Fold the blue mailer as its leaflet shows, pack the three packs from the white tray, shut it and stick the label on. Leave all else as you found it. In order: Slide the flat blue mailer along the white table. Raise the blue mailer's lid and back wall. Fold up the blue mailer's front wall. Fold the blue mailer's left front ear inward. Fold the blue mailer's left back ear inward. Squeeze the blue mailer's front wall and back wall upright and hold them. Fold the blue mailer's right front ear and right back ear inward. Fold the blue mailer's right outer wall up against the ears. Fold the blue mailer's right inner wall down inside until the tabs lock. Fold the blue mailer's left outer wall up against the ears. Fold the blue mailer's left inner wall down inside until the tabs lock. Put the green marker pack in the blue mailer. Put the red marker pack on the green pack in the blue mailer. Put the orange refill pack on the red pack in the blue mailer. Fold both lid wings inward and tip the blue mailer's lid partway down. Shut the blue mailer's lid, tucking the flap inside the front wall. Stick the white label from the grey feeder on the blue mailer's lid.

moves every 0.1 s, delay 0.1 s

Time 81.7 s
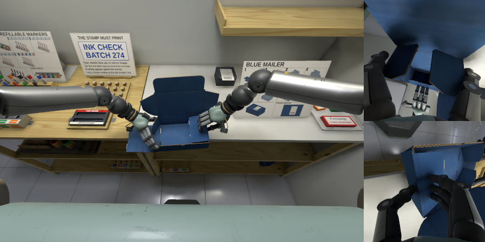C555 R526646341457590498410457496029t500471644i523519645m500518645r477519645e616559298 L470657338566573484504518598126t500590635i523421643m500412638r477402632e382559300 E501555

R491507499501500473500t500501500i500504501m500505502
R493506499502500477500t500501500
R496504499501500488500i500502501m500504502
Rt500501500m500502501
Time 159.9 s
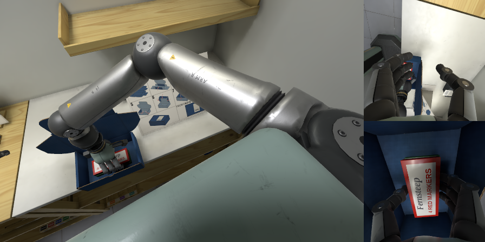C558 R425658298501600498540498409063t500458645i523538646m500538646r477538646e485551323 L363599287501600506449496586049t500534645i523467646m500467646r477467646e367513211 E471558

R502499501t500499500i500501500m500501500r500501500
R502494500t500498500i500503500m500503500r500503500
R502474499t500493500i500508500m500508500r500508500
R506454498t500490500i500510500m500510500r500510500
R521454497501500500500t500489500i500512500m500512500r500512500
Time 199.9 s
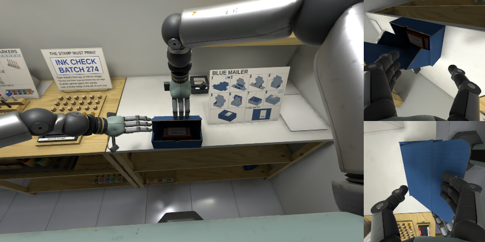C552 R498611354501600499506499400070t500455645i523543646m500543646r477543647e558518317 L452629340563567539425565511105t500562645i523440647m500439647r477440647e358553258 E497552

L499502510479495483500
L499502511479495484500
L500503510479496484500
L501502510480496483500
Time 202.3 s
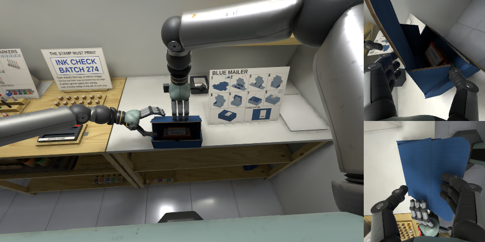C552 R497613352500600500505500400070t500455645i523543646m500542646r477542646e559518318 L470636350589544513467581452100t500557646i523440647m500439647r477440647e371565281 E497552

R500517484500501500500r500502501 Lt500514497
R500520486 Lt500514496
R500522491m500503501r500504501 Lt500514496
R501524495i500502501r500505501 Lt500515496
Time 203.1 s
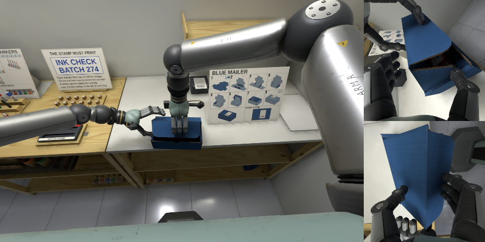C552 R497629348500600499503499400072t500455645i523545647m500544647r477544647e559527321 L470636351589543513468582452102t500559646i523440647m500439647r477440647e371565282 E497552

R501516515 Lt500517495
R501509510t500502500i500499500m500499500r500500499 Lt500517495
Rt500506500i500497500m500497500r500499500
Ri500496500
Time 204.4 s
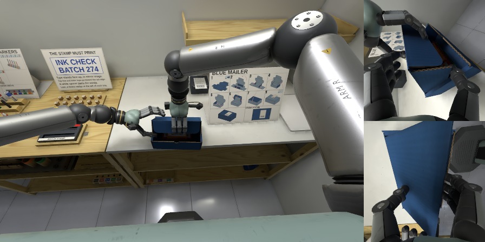C552 R497634352500600500503500400069t500457645i523545647m500543647r477542647e557531322 L470635349590543510466582453101t500560646i523443647m500441647r477443647e371565281 E497552

Rt500498500i500501500m500501500r500501500 L489493492i500511500m500511500r500511500
Ri500501500m500501500r500501500 L486494496t500501500i500512500m500511500r500512500
Rt500498500i500501500m500502500r500502500 L486495498i500512500m500511500r500512500
Ri500501500 L485496500i500499500m500511500r500512500
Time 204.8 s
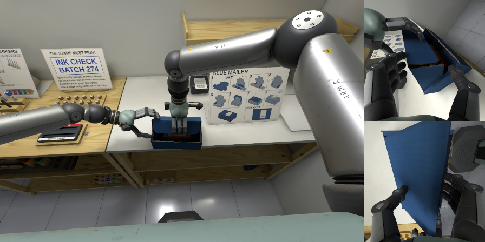C552 R497634352500600500503500400073t500455645i523547647m500546647r477544646e557531322 L465633347590543508465582454091t500562645i523455647m500454647r477456647e369563278 E497552

R502501500501500500500 L483496501t500499500i500497500m500511500r500511500
R502504496504502500500t500499500 L473492501m500512500r500512500
R503506491508504500500t500499500 L464488503501499500500m500512500r500512500
R503507489511504501500m500499500 L471489511503493500500m500512500r500505500
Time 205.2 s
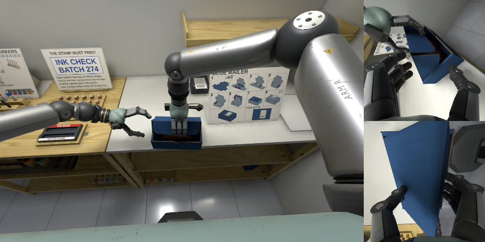C552 R497634351500600502502502400076t500454645i523549647m500548647r477546646e558532321 L456631347590543508465582454079t500562645i523454647m500465647r477467647e366561274 E497552

R502508490511503501500t500499500i500498500m500500501 L486493519505485499500m500506500r500505500
R502509492511502500500t500502500i500499500m500499500e497500500 L502498526507479498500t500498500m500501500r500501500e497508491
R502509493512501500500t500508500i500497500m500497500r500497500 L512502531508476498500t500482500i500505500m500503499r500505499
R501509494512500500500 L517503534508474498500t500491500i500501500m500502500r500502500
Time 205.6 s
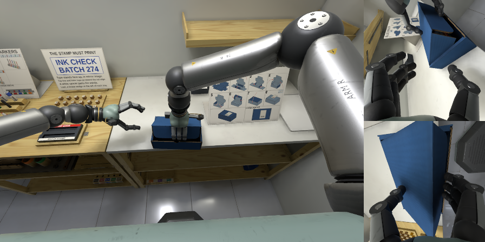C552 R497638348500598521498521402080t500450645i523548646m500548647r477547646e560532322 L449629358585540534478586454069t500561645i523453647m500474647r477475647e363562268 E497552

R501509495510500500500 L519503534508473498500t500491500i500504500r500502500
R501507494503500500500 L520503535509473497500t500493499i500506500m500501500
R501504494495500500500 L518503531509475498500t500491500i500509500
R501504494492500500500 L511502518505484499500t500489500i500511500
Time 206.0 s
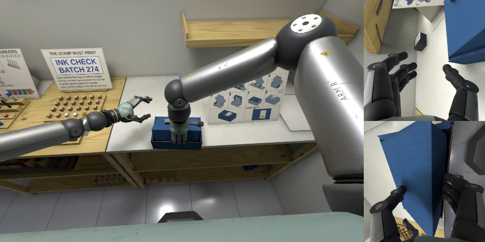C552 R497641346500595531498531405077t500452645i523547647m500547647r477546646e559533322 L456630372570532564496591459056t500550645i523457647m500477647r477477647e366571271 E497552

R501504493491500500500 L506500505502494499500t500488500i500512500
R501504492491500500500 Lt500488500i500512500
R501504493491500500500t500506500r500498500 Lt500488500i500507500
R501504493491500500500t500507500i500498500m500497500r500496500 Lt500488500i500505500
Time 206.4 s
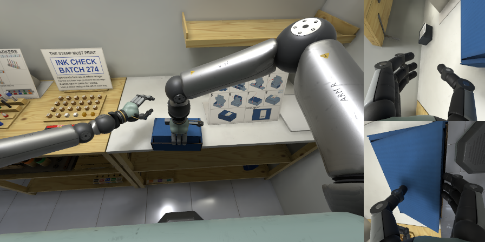C552 R497643344500598520498520402075t500453645i523546647m500545647r477545646e559534322 L458631377560528575503593463043t500538645i523470647m500477647r477477647e369575274 E497552

R501504493491500500500t500508500i500497500 Lt500493498i500504499m500504499r500504499
R501505492491500500500t500507500 Lt500481494i500512497m500510497r500510497
R501506493491500500500t500506500i500499500 Lt500498500i500502500m500499500r500499500
R501508494492500501500t500505500 Lt500498500i500501500m500499500r500499500
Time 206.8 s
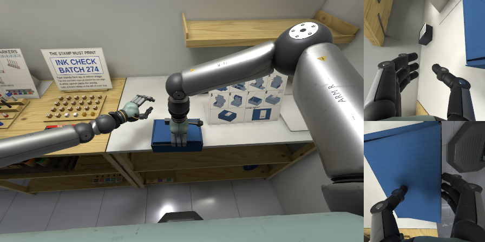C552 R497644341500600508497508400072t500454645i523544647m500543647r477543646e560536322 L458631377560528575503593463027t500526644i523478646m500480646r477480646e369575274 E497552

R501508496494500501500t500501500m500501500r500502500 Lt500504502i500496501m500495501r500495501
R502506497t500497500i500502500m500503500r500504500 Lm500497501r500497501
R501504498 Lt500501501
Rt500497501m500502500
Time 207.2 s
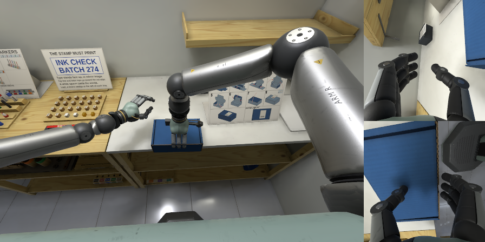C552 R497646340499600502498502400073t500454644i523544647m500544647r477544646e560538323 L458631377560528575503593463029t500524644i523478646m500478646r477478646e369575274 E497552

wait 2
Rt500497501
hold
L502499500
hold
Rt500496500
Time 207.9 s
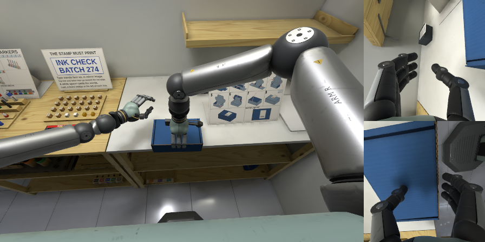C552 R497646340499600502497502400074t500454645i523545647m500545647r477545646e560538323 L458631378560528575503593463029t500525645i523477646m500477647r477477647e369575274 E497552

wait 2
R500502498505497500500 L510498506e507500511
R498501496512495500500 L520498513e513502519
R497501496515496500500t500499500 L524497515501500501500
R498501495516498500500t500501500 L523497514
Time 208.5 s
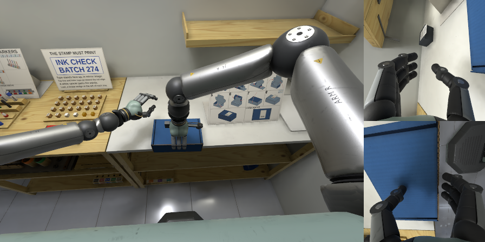C552 R496646339500599511501511401077t500451645i523545647m500545647r477545646e559537323 L462630380561528575503593463029t500525645i523477646m500477647r477477647e372575278 E497552

R498503495516499501500t500502500e488499500 L522497514501500500500
R498504496515500501500e485501500 L521497514
R499503502510500500500e489502500 L523498515501500500500
R500501509504499500500 L522499514
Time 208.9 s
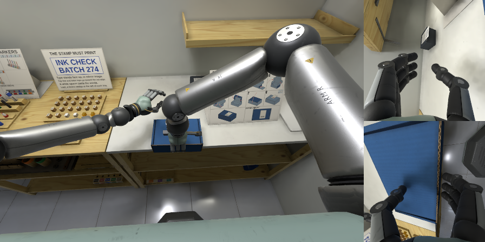C552 R495648338499594535503535406076t500452645i523545647m500545647r477545646e554537323 L472629387561527575502593464029t500525645i523477646m500477647r477477647e378578286 E497552

R501500512 L524500513
R501499511 L524501513501500501500
R501499511 L524502512
R500499511500499500500i500499500 L523503510e522504516
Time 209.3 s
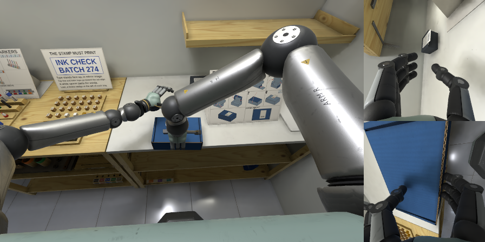C552 R494648343498593538503538407076t500452645i523546646m500546647r477545646e554537323 L482630394561527575502594465029t500525645i523477646m500477647r477477647e387580292 E497552

R500499511 L524506508
R500497509499499500500i500498500 L525507508
R503483501494499500500 L525509507
R508469493489500500500 L524508506
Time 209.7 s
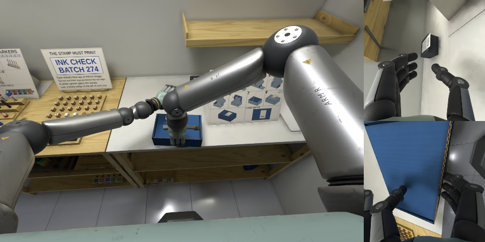C552 R494648348498593537505537407076t500452645i523547646m500546647r477545646e555537323 L492632398561527575501594466029t500525645i523477646m500477647r477477647e396583298 E497552

R521473486489503500500 L524508505
R531483481491505500500e530486495 L525509506
R537491480493506500500i500501500 L525509507
R538494480494506500500 L523508506e526505508
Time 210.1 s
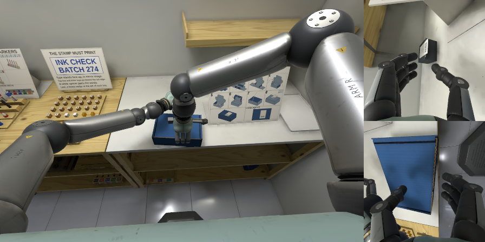C552 R500638344499597524502524403076t500452645i523545646m500546647r477545646e565530321 L501636401561526575502594466029t500525645i523477646m500477647r477477647e406587302 E497552

R538495480494506500500 L514505503
R538495479494506500500
R537495479494505500500
R534495481494505500500
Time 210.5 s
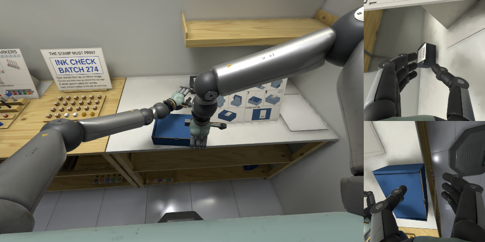C552 R516636335500599515493515401076t500452645i523546646m500546647r477545646e581528317 L509639404560527575501594466029t500525645i523477646m500477647r477477647e412589303 E497552

R521497488
R507499496
R500500500500501499500
hold
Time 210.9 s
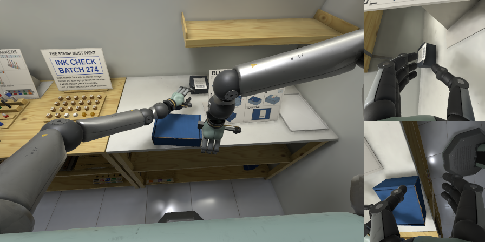C552 R528634329500600509488509401076t500452645i523546646m500546647r477545646e591528313 L508639404560527575501594466029t500525645i523477646m500477647r477477647e412589304 E497552

hold
hold
hold
L499499498
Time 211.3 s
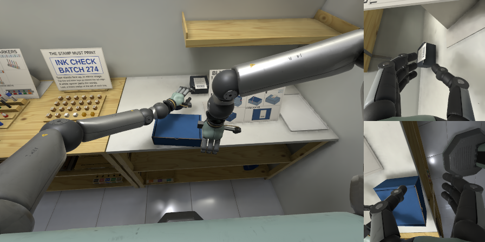C552 R528635329501600509487509401076t500452645i523546646m500546647r477545646e591528314 L509639404560527575501594466029t500525645i523477646m500477647r477477647e412589304 E497552

R499499498
hold
hold
L500498498
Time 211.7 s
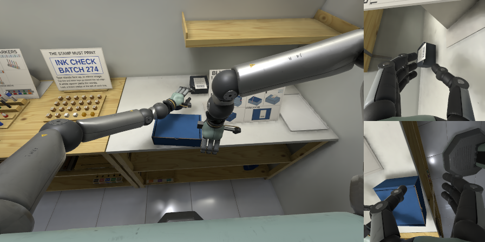C552 R528634328501600509487509401076t500452645i523546646m500546647r477545646e591528314 L508639404560527575501594466029t500525645i523477646m500477647r477477647e412589304 E497552

hold
B503499500
B513494501
B525489502
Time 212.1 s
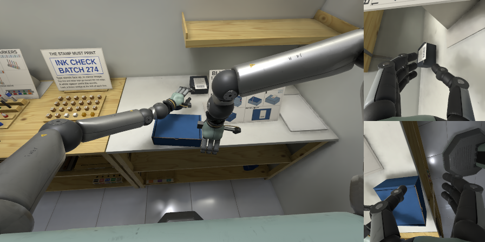C552 R528634329501600509487509401076t500452645i523546646m500546647r477545646e591528314 L508639404560526575501594466029t500525645i523477646m500477647r477477647e412589304 E497552

B532486502
B532486502
L501500500 B525489502
B513494501
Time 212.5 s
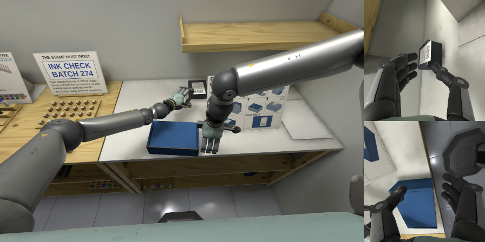C552 R528635328501600508487508401076t500452645i523546646m500546647r477545646e589528310 L508640403560527575501594465029t500525645i523477646m500477647r477477647e411589300 E497552

hold
hold
hold
hold
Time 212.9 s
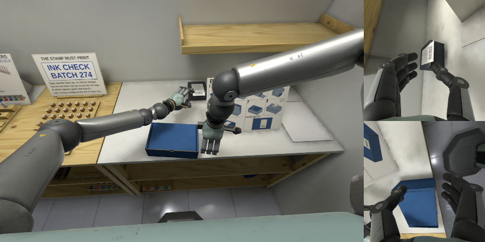C552 R528634328501600509487510401076t500452645i523546646m500546647r477545646e591528315 L508638403560526575501594466029t500525645i523477646m500477647r477477647e411589304 E497552

hold
hold
hold
hold
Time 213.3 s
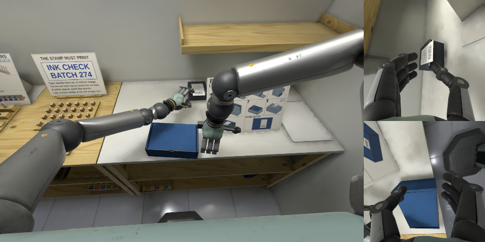C552 R528635328501600509487509401076t500452645i523546646m500546647r477545646e590528313 L508639403560527575501594465029t500525645i523477646m500477647r477477647e412589303 E497552

hold
Ri500499500m500499500r500499500 L503505504501500500500
Rt500504500i500495500m500496500r500495500 L508512510502500500500
Rt500508500i500492500m500492500r500492500 L510514511503500500500
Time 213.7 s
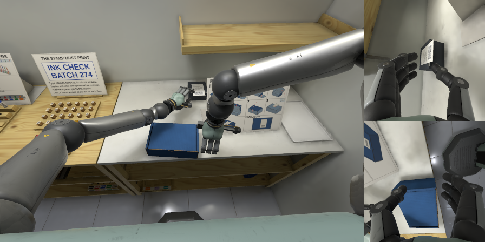C552 R528634329501600509487509401076t500452645i523546646m500546647r477545646e591528314 L509640405560526575501594466029t500525645i523477646m500477647r477477647e413589304 E497552

Rt500511500i500489500m500490500r500489500 L509513511
Rt500511500i500488500m500489500r500488500 L509512510502500500500
Rt500511500i500488500m500488500r500488500 L509512510503500500500
Rt500512500i500488500m500488500r500488500 L508508510
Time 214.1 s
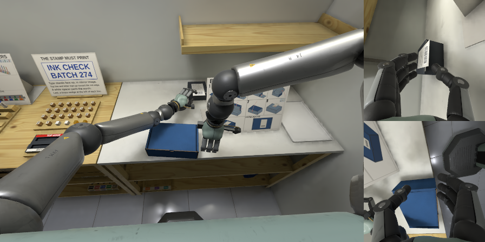C552 R528634328501600509487509401054t500463645i523534647m500535647r477533646e590528314 L514647410561523576501595470029t500525645i523477646m500477647r477477647e424594304 E497552

Rt500512500i500488500m500488500r500488500 L508504510
Rt500512500i500488500m500488500r500488500 L508502509
Rt500512500i500488500m500488500r500489500 L507502508
Rt500512500i500495500m500494500r500495500 L504500504
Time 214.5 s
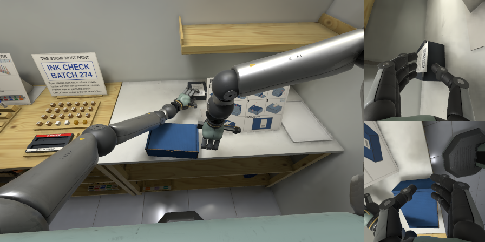C552 R528634328501600509487509401031t500474645i523521647m500522647r477521647e590528314 L517650415561522576501596471029t500525645i523477646m500477647r477477647e435596304 E497552

Rt500506500i500495500m500494500r500495500
Ri500499500m500499500r500499500
Rt500507498i500495499m500494499r500495499
Rt500502500i500499500m500498500r500499500
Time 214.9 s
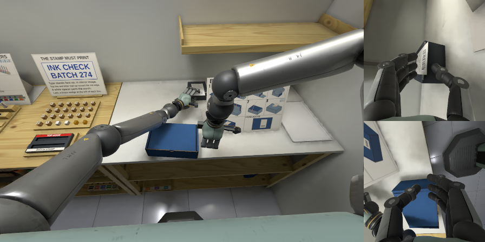C552 R528634328501600509487509401014t500483645i523514647m500515647r477514647e590528314 L518650416561522576501596471029t500525645i523477646m500477647r477477647e438597304 E497552

Rt500506498i500497499m500496499r500497499
Rt500499500i500501500m500501500r500501500 Lt500483499i500498500m500513498r500498500
Rm500501500 Lm500516496
Rt500498501i500501501r500501501 Lm500516496
